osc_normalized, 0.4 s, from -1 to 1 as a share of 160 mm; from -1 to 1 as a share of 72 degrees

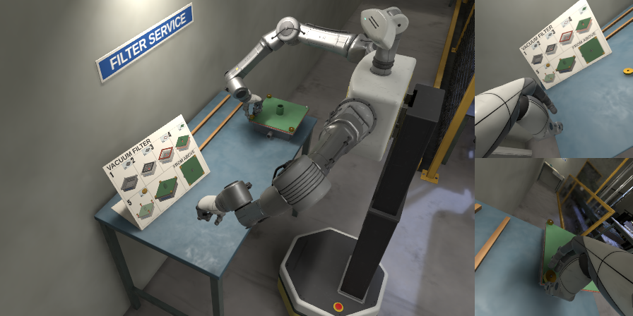R 614 -205 108, 0 0 -100, -36 -93 0, 28, tips 15 29 134, 25 73 135, 7 74 135, -11 43 70. L 421 504 173, 0 -1 -100, -100 0 0, 9, tips 16 -33 134, 16 -69 135, 7 -47 80, -11 -44 71. Base. Camera -51 1210 1250, 34 -65 -68, -88 -47 0

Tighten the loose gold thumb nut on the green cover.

[0.001, 0.000, -0.040, 0.002, 0.002, 0.053, 0.61, 0.004, 0.013, 0.003, 0.000, -0.026, 0.000, 0.000, -0.029, 0.001, 0.000, 0.000, 0.007, 0.000, 0.000, 0.000, 0.000, 0.000, 0.000, 0.82, 0.000, 0.000, 0.000, 0.000, 0.000, 0.000, 0.000, 0.000, 0.000, 0.000, 0.000, 0.000, 0.000, 0.000, 0.000]
